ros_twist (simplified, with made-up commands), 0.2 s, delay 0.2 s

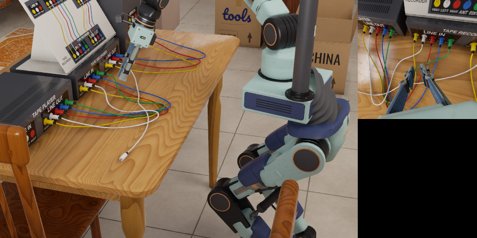R 492 251 847, 33 27 -91, 64 -77 0, 21. Base. Camera -494 1634 1571, 43 -77 -47, -88 -48 -1

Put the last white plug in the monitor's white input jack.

twist: {linear: {x: -0.154, y: 0.234, z: 0.000}, angular: {x: 0.01, y: 0.02, z: 0.83}}
gripper: {position: 0.021}
cmd_vel: {linear: {x: 0.000, y: 0.000}, angular: {z: 0.00}}
